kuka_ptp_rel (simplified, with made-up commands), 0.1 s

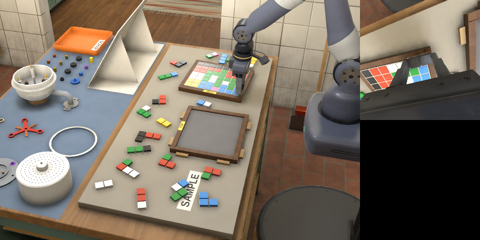R joints 6 30 107 0 44 -3, 422 -38 79, -1 0 -100, 5 100 0, 51. Torso joints 501. Base. Camera 261 1429 1035, 20 -77 -61, -97 -26 0

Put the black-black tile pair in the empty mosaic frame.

PTP_REL {A1 -3.46, A2 -0.39, A3 0.63, A4 0.07, A5 -0.26, A6 3.41}
GRIP(47.5)
